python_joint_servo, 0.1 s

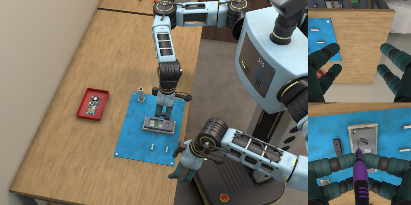R joints 85 28 -87 106 -96 90 -158, 426 -41 87, 4 2 -100, 55 83 4, 3, tips 18 -10 107, 19 9 108, -19 5 109, -19 -5 109. L joints 124 67 -116 118 97 -70 -70, 479 233 178, 31 -17 -94, 49 87 0, 58, tips 19 37 131, 19 -36 131, -19 -37 131, -19 36 131. Torso joints 653. Base. Camera 707 680 1135, -19 -59 -79, -95 31 0
right.servo_j([1.488, 0.481, -1.515, 1.849, -1.671, 1.578, -2.763])
right.gripper.move(0.003)
right.move_thumb(0.018, -0.010, 0.107)
right.move_index(0.019, 0.009, 0.108)
right.move_middle(-0.019, 0.005, 0.109)
right.move_ring(-0.019, -0.005, 0.109)
left.servo_j([2.166, 1.166, -2.019, 2.064, 1.691, -1.223, -1.214])
left.gripper.move(0.058)
left.move_thumb(0.019, 0.037, 0.131)
left.move_index(0.019, -0.036, 0.131)
left.move_middle(-0.019, -0.037, 0.131)
left.move_ring(-0.019, 0.036, 0.131)
torso.move(0.653)
base.move(0.000, 0.000, 0.000)

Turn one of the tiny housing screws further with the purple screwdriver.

right.servo_j([1.494, 0.446, -1.509, 1.643, -1.669, 1.574, -2.812])
right.gripper.move(0.000)
right.move_thumb(0.018, -0.001, 0.100)
right.move_index(0.026, -0.007, 0.092)
right.move_middle(-0.019, -0.013, 0.092)
right.move_ring(-0.019, 0.013, 0.092)
left.servo_j([2.166, 1.166, -2.019, 2.063, 1.691, -1.222, -1.215])
left.move_thumb(0.019, 0.037, 0.132)
left.move_index(0.019, -0.037, 0.131)
left.move_ring(-0.019, 0.037, 0.131)
